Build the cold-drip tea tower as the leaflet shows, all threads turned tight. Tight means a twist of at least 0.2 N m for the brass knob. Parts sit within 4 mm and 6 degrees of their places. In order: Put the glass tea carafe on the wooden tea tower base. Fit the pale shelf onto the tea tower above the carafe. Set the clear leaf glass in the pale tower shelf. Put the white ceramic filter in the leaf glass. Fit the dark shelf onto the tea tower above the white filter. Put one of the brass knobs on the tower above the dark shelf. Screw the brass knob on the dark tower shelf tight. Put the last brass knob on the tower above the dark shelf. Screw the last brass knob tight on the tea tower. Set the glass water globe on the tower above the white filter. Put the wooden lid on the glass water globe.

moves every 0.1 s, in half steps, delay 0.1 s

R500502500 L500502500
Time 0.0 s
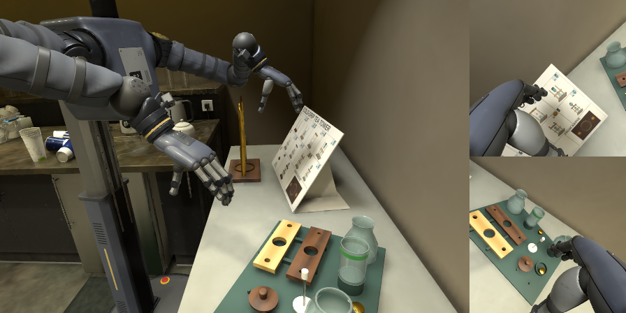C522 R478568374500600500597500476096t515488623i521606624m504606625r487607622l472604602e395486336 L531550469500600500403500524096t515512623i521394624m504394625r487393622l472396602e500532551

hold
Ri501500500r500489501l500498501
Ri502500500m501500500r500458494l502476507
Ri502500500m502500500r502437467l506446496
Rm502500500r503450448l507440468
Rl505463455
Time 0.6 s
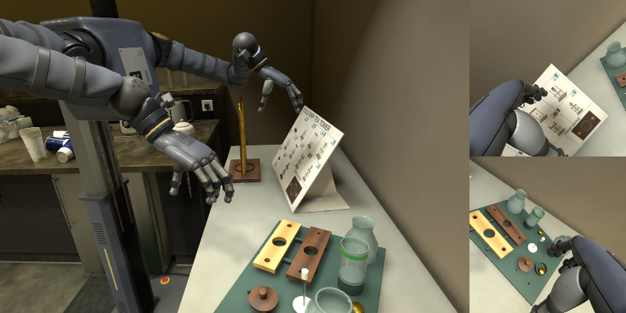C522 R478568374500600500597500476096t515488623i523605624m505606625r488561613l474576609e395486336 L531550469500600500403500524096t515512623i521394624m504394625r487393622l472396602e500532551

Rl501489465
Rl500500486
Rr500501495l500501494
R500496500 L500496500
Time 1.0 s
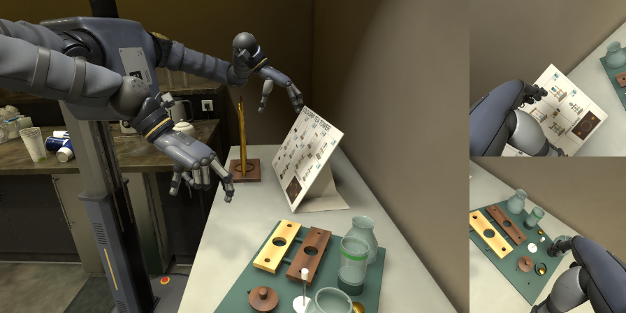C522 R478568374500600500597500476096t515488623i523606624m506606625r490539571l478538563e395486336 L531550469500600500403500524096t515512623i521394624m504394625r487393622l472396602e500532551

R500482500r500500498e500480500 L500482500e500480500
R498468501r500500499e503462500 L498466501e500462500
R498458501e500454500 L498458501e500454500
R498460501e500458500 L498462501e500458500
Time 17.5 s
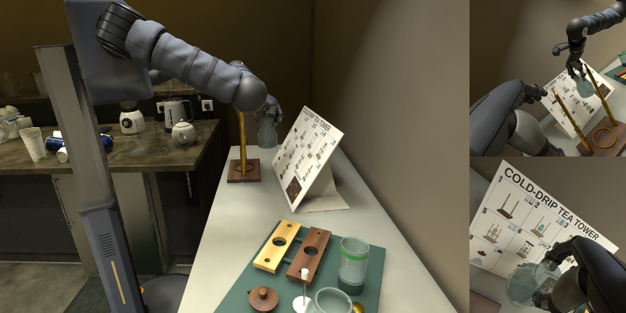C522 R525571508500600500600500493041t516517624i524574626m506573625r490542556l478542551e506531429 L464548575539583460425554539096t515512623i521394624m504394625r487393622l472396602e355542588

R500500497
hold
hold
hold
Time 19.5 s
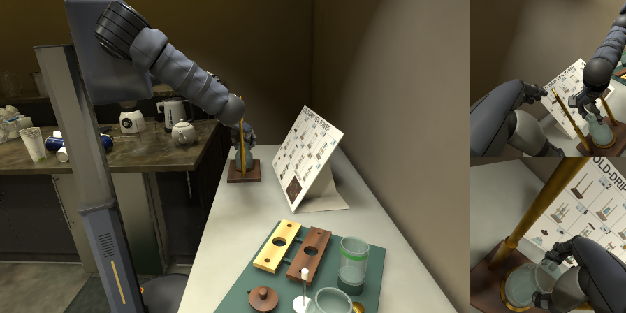C522 R502603533499600500600501503041t516517624i524574626m506573625r490542556l478542551e492545452 L464548575539583460425554539096t515512623i521394624m504394625r487393622l472396602e355542588

R500512500
R500506500
R500504500
hold
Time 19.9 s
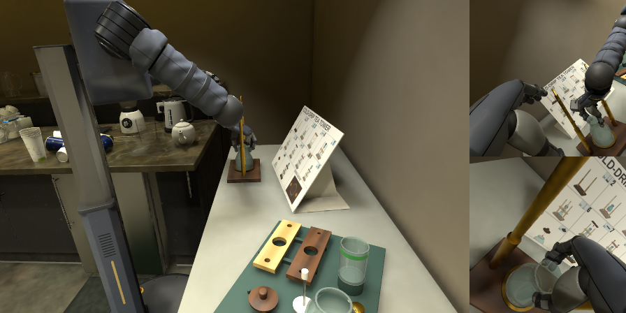C522 R502605533499600501600501503041t515517624i523574625m507573625r490543556l478542551e491546452 L464548575539583460425554539096t515512623i521394624m504394625r487393622l472396602e355542588

Rt501517497i499491498m500493498
Rt500506500i500497500m500497500
Rt500499500i500501500m500501500
Rt500498500i500502500m500502500
Rt500497500i500503500m500503500
Rt500496500i500504500m500504500
Rt500494500i500508500m500509500r500499504l500498504
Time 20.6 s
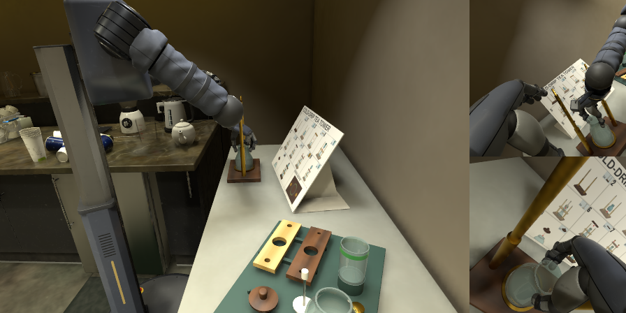C522 R502605533499600501600501503047t515514624i524576625m507575625r490543556l478542551e491546452 L464548575539583460425554539096t515512623i521394624m504394625r487393622l472396602e355542588

Rt500496500l500499503
Rr500498506l501498506
Rl500500503
Rr500500502l500500503
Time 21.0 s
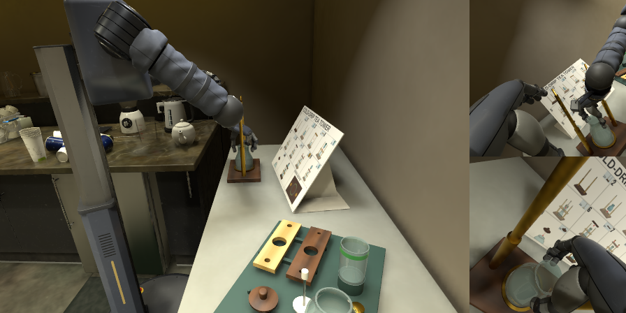C522 R502605533499600501600501503060t515509624i524584625m507584625r490541560l478540555e491546452 L464548575539583460425554539096t515512623i521394624m504394625r487393622l472396602e355542588

Rt500501500m499500500r500500502l500500502
Rr500500502
hold
Rr500500502l501500501
R500498500t500496500i500505500m500504500
R500476500m500505500r500500502
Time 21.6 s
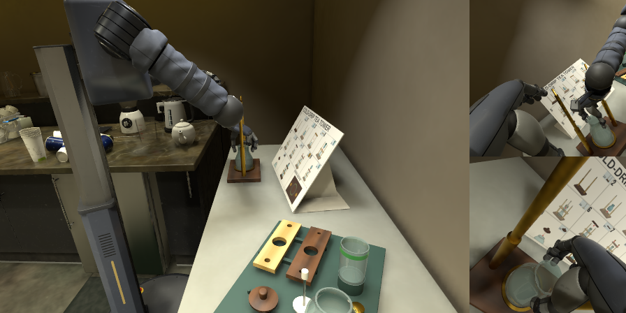C522 R502605533499600501600501503060t515509624i524584625m506584625r490541564l478540558e491546452 L464548575539583460425554539096t515512623i521394624m504394625r487393622l472396602e355542588

R503450500l500499501
R514432504t500498500e524472504
R528426506500504500500e527464509
R545422505500506500500e529462508
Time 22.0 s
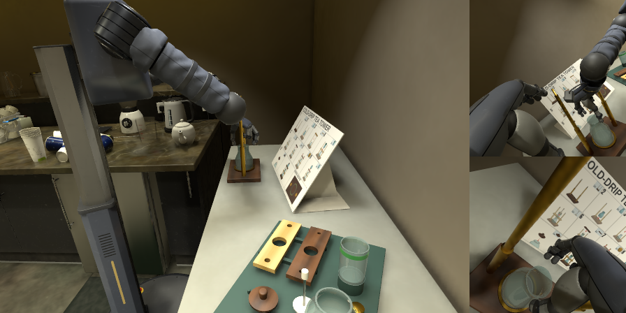C522 R503596533499600501600501503068t515505624i524589625m506589625r490540566l479539560e494543453 L464548575539583460425554539096t515512623i521394624m504394625r487393622l472396602e355542588

R557424498500508500500e528462503
R566428481500510500500e531462488
R565440459500512500500e532468470
R555460431500512500500e528480445
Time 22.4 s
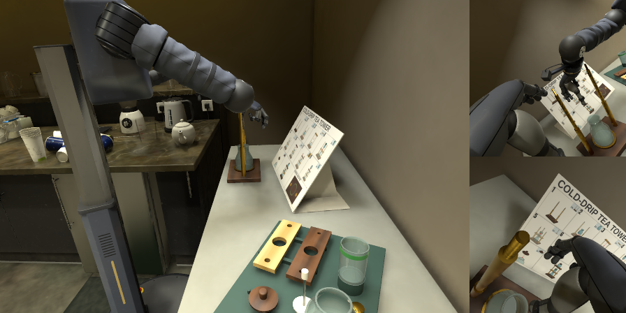C522 R515579532499600501600501497069t515505625i524589625m506589625r490540566l479539560e501535452 L464548575539583460425554539096t515512623i521394624m504394625r487393622l472396602e355542588

R545482411499510498500e521492423
R533504400499510498500e511500410
R521518397500508500500e503504406
R512526399500508500500e496504404
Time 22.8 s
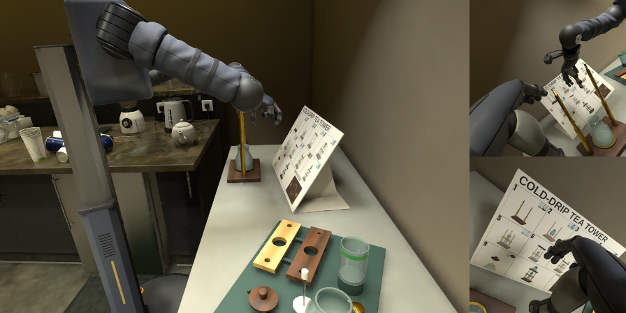C522 R525573515500600501599500488069t515505625i524589625m506589625r490540566l479539560e505532437 L464548575539583460425554539096t515512623i521394624m504394625r487393622l472396602e355542588

R508532400498508501500e490504406
R505534399498508501500e484502406
R502538399500508500500e478498408
R501540400500510500500e475494410
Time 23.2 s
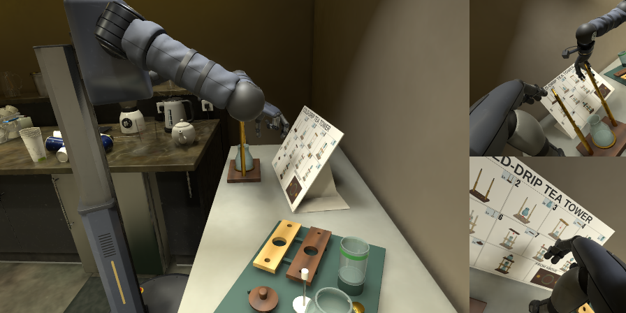C522 R527579493500600500598500483069t515505625i524589625m506589625r490540566l479539560e503533416 L464548575539583460425554539096t515512623i521394624m504394625r487393622l472396602e355542588

R499540402500510500500e470490414
R498540400499508498500e467486416
R496540401499508498500e467480419
R495540402500510500500
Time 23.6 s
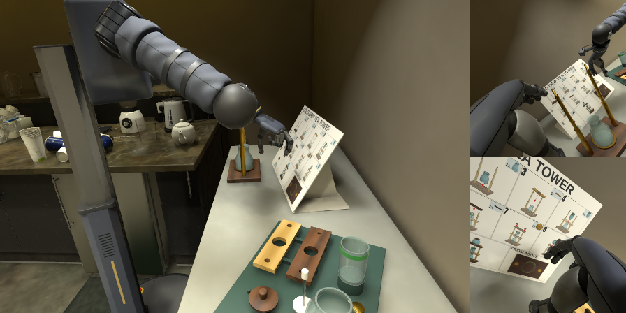C522 R527588471500600500597500476069t515505625i524589625m506589625r490540566l479539560e497531396 L464548575539583460425554539096t515512623i521394624m504394625r487393622l472396602e355542588

R493540401500512500500
R492538399500512500500
R492536399498512501500
R491534401498512501500
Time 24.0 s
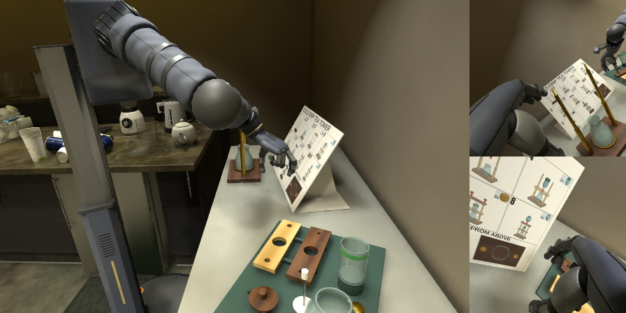C522 R526596449500600501595500468069t515505625i524589625m506589625r490540566l479539560e489526380 L464548575539583460425554539096t515512623i521394624m504394625r487393622l472396602e355542588

R491534401500512500500
R489534399500512500500
R488532397500514500500
R486530399499514498500
